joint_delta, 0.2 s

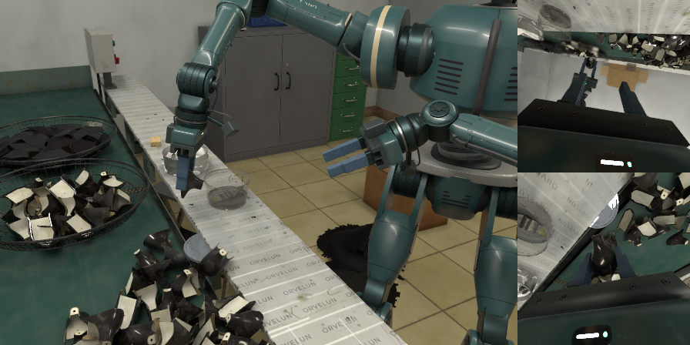R joints -29 116 1 96 -77 53 -98, 426 -515 877, 14 -11 -98, 93 35 10, 38. L joints 69 4 -91 114 -163 53 -119, 343 -227 944, 40 -82 -41, 90 44 0, 60. Torso joints 342. Camera 1084 -10 1278, -81 -41 -42, -45 89 1

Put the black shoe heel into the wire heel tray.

R497480475451451458494463 L500500500499500499500500
